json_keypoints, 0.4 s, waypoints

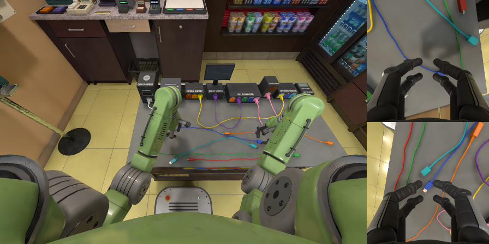R 385 -408 71, 0 3 -100, 92 40 1, 21, tips 18 -18 147, 18 19 147, -18 19 147, -18 -18 147. L 420 50 73, -1 -1 -100, -90 44 0, 21, tips 18 18 147, 18 -19 146, -18 -19 147, -18 19 147. Base. Head 0 58. Camera 102 -1 678, 53 0 -85, 0 -100 0
{"right": {"points": [385.6, -411.5, 190.7, 366.3, -415.8, 70.6, 403.9, -399.3, 71.0], "thumb": [18.4, -18.4, 146.8], "index": [18.4, 18.7, 146.5], "middle": [-18.4, 18.9, 146.6], "ring": [-18.4, -18.4, 146.6]}, "left": {"points": [420.8, 51.6, 193.1, 401.5, 59.5, 73.1, 438.6, 41.4, 73.0], "thumb": [18.3, 18.4, 146.5], "index": [18.4, -18.9, 146.3], "middle": [-18.4, -18.7, 146.7], "ring": [-18.4, 18.9, 146.8]}, "base": [0.0, 0.0, 0.000], "head": [0.000, 1.012]}

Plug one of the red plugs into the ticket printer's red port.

{"right": {"points": [304.1, -490.4, 175.1, 283.5, -487.7, 55.1, 324.5, -486.2, 55.1], "index": [18.4, 18.5, 146.5], "middle": [-18.4, 19.5, 146.9], "ring": [-18.4, -18.3, 146.6]}, "left": {"points": [322.9, -45.6, 178.9, 302.4, -46.4, 58.9, 343.3, -49.8, 58.9], "thumb": [18.4, 18.9, 146.5], "index": [18.4, -18.6, 146.2], "middle": [-18.4, -19.2, 146.4], "ring": [-18.4, 19.0, 146.4]}, "base": [-0.1, -0.1, 0.000], "head": [-0.003, 1.011]}
